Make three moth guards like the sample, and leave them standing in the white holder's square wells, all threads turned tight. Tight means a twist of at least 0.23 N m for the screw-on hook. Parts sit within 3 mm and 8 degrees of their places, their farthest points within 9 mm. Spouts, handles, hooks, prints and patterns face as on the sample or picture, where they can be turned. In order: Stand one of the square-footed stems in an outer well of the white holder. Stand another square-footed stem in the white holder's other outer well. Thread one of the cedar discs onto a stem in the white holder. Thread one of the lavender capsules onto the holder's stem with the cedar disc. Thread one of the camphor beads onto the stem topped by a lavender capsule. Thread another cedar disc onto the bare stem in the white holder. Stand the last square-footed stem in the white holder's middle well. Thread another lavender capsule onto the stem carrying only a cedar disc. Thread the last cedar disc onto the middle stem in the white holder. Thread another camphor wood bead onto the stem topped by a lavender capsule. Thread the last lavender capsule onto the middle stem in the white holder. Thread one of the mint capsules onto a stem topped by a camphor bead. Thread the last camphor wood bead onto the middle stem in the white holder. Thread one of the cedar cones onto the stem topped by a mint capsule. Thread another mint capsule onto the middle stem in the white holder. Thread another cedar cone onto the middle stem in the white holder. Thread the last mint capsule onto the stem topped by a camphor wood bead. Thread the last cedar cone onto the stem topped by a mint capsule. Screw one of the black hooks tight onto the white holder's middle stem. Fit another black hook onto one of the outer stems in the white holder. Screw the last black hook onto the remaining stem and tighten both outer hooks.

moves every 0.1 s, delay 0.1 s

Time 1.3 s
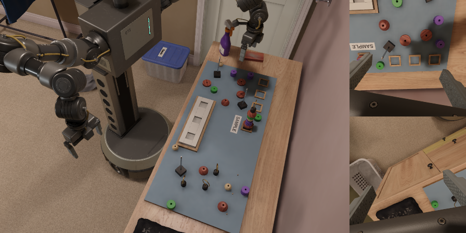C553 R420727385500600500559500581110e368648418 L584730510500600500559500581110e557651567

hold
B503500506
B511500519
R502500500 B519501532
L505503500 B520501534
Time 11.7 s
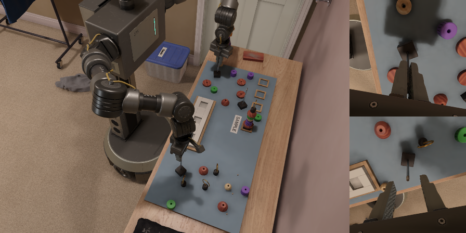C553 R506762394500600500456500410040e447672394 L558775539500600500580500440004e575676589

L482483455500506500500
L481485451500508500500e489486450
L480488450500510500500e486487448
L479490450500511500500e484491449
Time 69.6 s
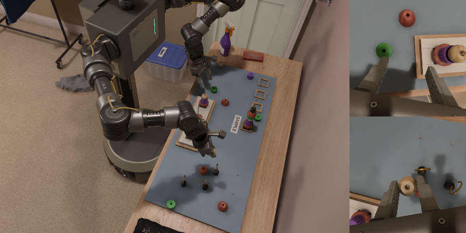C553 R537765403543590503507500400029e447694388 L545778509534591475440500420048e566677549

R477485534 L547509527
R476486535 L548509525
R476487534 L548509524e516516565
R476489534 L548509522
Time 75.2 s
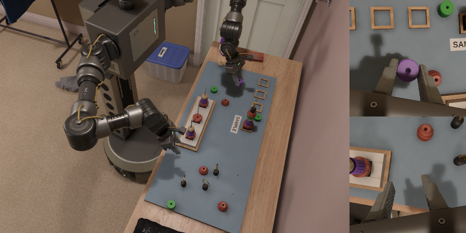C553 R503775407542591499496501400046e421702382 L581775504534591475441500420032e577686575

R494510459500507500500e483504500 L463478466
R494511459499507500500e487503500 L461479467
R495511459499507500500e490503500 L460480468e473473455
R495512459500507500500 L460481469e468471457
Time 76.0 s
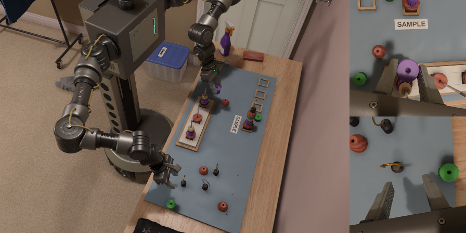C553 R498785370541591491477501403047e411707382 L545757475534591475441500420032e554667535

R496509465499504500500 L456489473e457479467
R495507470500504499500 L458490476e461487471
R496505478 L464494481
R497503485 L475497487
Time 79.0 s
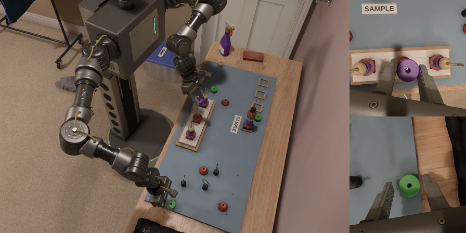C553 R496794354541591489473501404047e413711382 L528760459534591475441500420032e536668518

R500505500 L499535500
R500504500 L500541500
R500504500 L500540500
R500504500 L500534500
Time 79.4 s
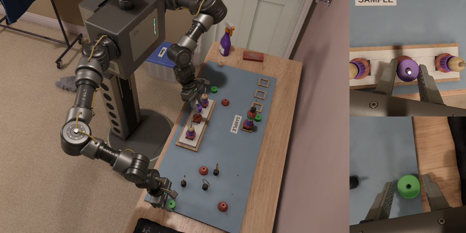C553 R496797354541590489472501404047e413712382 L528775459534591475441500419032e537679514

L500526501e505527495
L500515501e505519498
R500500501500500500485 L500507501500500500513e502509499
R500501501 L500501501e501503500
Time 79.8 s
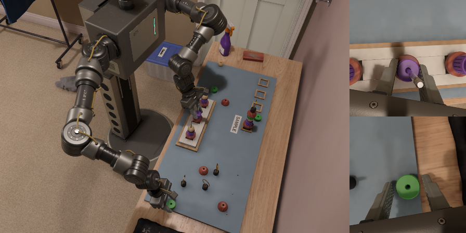C553 R496798354541591489472501404047e414712382 L528784459534591475441500420032e539687512

L500499501e500501500
R500501500 L500499500
hold
R500500500
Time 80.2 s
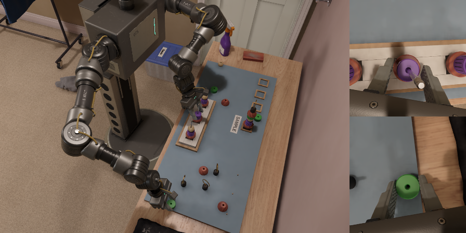C553 R496798354541590489472501404035e414713382 L527784459534591475441500420045e539687512

R500500500500500500495
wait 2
R500496502 L496496504
R501491506 L492491509
R503486515 L488483520
R504482524 L486478531500499500500
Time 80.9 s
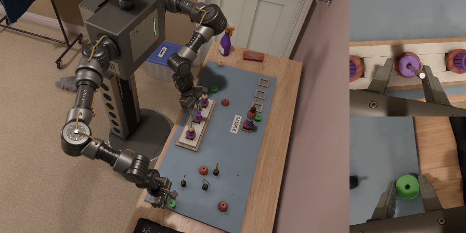C553 R496797355541590489472501404035e413712382 L526783461534591475441500420045e539685513

R507478532 L492477542500496501500e501469512
R508477537500500501500 L502481549501491501500e503465516
R508477539 L513487553502488502500e511473521
R508478539 L520493552502486503500e520484525
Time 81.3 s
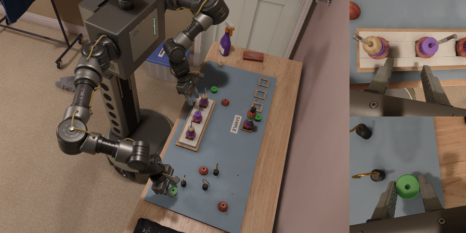C553 R499787370541591488472500404035e412708382 L523773480535591478447500415045e541672520

R509478538 L526498551502484504500e524490528
R509478538 L529502550502483504496e520487529
R508477539500500500500e514486500 L530506548502482504500e521490530
R507477539 L529508545502482504500e525499531
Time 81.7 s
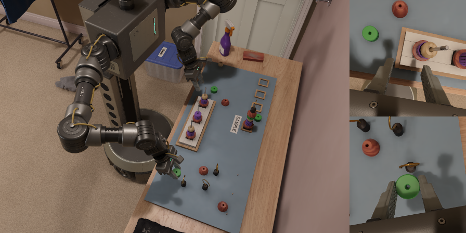C553 R503778386541591488472500404035e416703382 L534773501534593488468500405045e551667532

R508478539 L529509545502481504500e529506535
R509478538 L529511544501482504500e529509538
R509479539 L530513543500482504500e528510541
R508479540e529477505 L529513543500482504500e527511545
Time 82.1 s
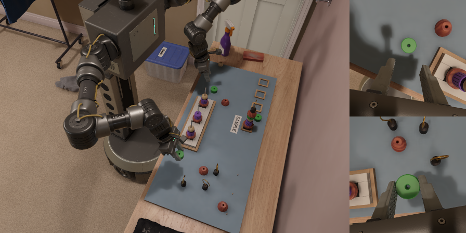C553 R505769400541590488472500404035e423699382 L545776517531595497491500400041e560669544

R508479540e532469509 L528513545500482503500
R508480540e532462512 L526514546500482503500
R508481541e535463516 L525515547500483503500e525525561
R508484540e535464519 L523514546500485503500e521527564
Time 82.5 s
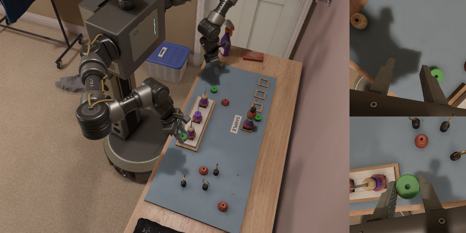C553 R509761416541590488472500404035e436686386 L557782536526597504517500402041e571674564

R508487537e533469520 L520513546499487503500e512520560
R506490532 L515511543499489502500
R504495525 L509509536500492501500
R503497518 L504505526500496501500
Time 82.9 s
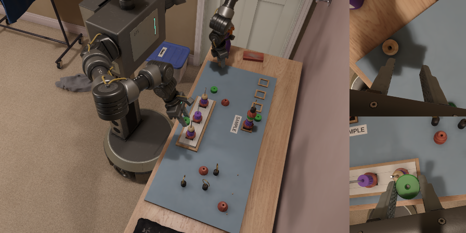C553 R512755432541591488472500404035e450674394 L565788555520598508536500407041e577683590

R502500511 L502503516500498500500
R501501506 L501502509
L500501504
R500500500
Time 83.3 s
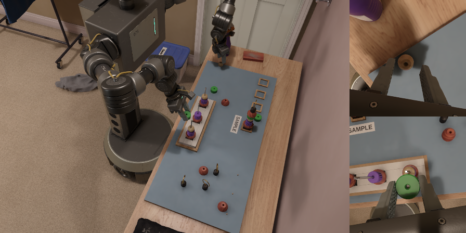C553 R513755438541591489472500404035e455672397 L567790563519598508540500409041e577685600

hold
hold
hold
R504500499 L500503500
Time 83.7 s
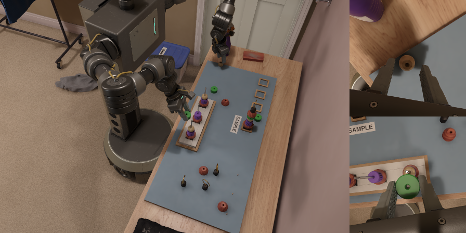C553 R513755438541591489472501404035e455672397 L567790563519598508540500408041e577685600

R508501498 L500505500e502509503
R512502497 L500506500e502512503
R513503497 L501506500e502511504
R510504498 L500507500e502510502
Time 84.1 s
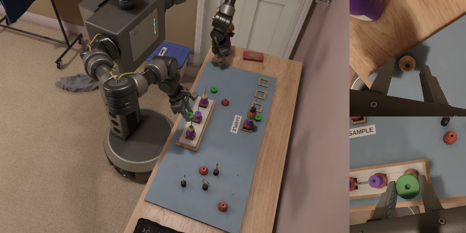C553 R517756437540591489472500404035e457673397 L567792563519598509540500408041e578689600

R506504499 L499509499e502509499
R503505499 L499510500
R501505499 L500509500
R500505500 L500507500
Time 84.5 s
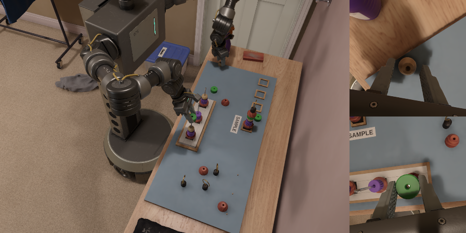C553 R519757436540591489472500404035e458674397 L567795563519598509540500408041e578692600

R500506500 L500506500
R499510500 L500505500
R499516500 L500505500
R500527500
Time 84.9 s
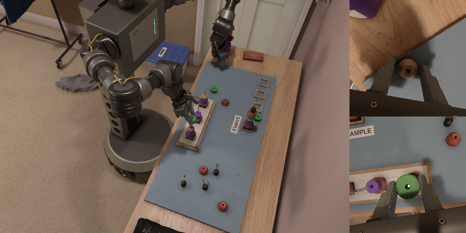C553 R519762436541591489472501404035e460678397 L567798563519598508540500409041e579695599

R500534500e510522499 L500501500
R500526500e507517499 L500501500
R500511500500500500514 L500501500500500500483
hold
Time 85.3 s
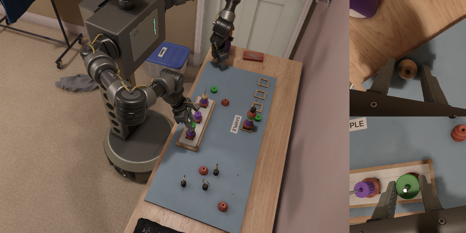C553 R519772436540591489472500404035e462685396 L567799563519598508540500408041e579696600

R499499501 L499501500
hold
R500499500 L500501500
hold
L500501500500500500493
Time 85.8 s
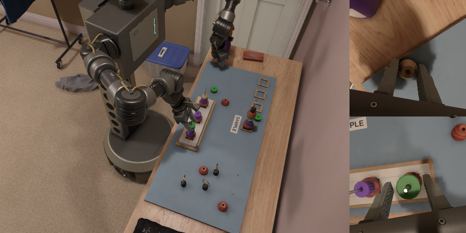C553 R519772436540591489472500404049e463685396 L567799563519598509540500408029e579696599

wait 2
R501495498 L496496496
R503489495 L491490491
R509483486 L482483480
R515481476 L474479469500502500500
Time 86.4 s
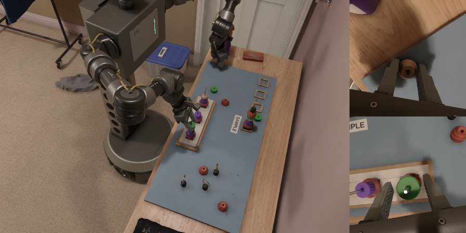C553 R520769435540591489472500404049e460683395 L564796561519598508540500409029e579693593

R521485467500502500500 L469477460501506500500e495477440
R525492460500503500500 L468476456501510501500e489474437
R525499457500504500500 L470476455500514501500e484475443
R524503457500506500500 L472476454499516500500e482476449
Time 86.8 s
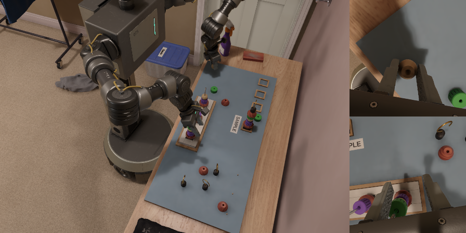C553 R529764421540591488469500405049e456683393 L552786544520598507531501405029e575683568

R522508457500507501500 L473476454500518500500e479476453
R521511457500506501504 L474476453500519501500
R519515455500507501500 L476476452500519501500
R518516456500507500500 L479477451500519500500
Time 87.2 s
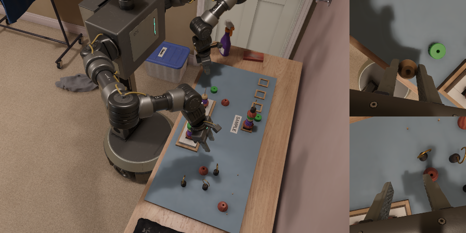C553 R537766405537592485462500407049e457686393 L541777527521598502508501400029e568675553

R517517457500507500500 L480478451500520500500
R516519457500507500500 L482478451499520500500e478483476
R514521456500507501500 L483478450499520500500
R513521457500507501500 L484478448499519500500
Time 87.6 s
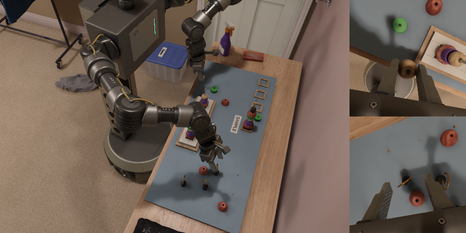C553 R545773386535592482453501412053e462693394 L533768506521598496479501402029e558668541

R511522456500507501500 L485480446500519501500
R509522456499506500500 L487481445500518500500
R506520459499505500500 L490484446499515500500
R503517463500504500500 L492487449499513500500e475496478
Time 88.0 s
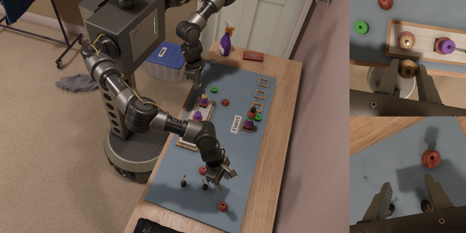C553 R549782367532593480445501417053e471701399 L527759483518598491453501412029e549664531

R501513471500503500500 L495491457499510500500
R500509479 L497495468499506500500
R500506487 L499499480
R500503493 L500501489
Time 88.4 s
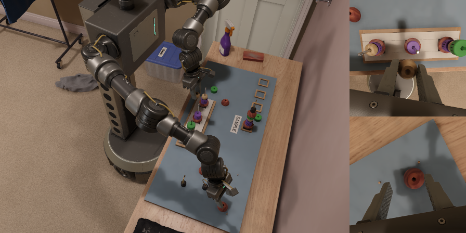C553 R550788353531593479441501419053e480710406 L524755464517598488441500420029e539664522

hold
hold
hold
hold
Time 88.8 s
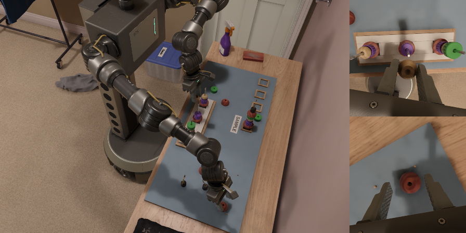C553 R550789352531593479441501419053e481711407 L524755462517598488441500419029e538664521

R501500500 L503500499
L505501497
R500503500 L507502495
R500505500 L507503495
R500506500 L505504496
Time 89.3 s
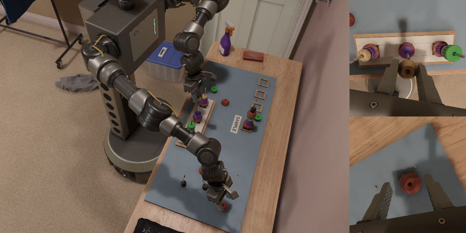C553 R550789352531593478441501419053e481711407 L526756461517598488441500419029e538665521

R500506501 L503504498
R500508501 L501504499
R500510501 L500504500
R500510500 L500505500
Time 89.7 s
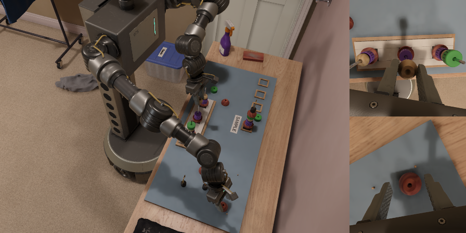C553 R550792352531593478441501419053e482714408 L527758460517598488441500419029e539667520

R500510500 L500507500
R500508500 L500511500
R500507500 L500516500
R500505500 L500527500
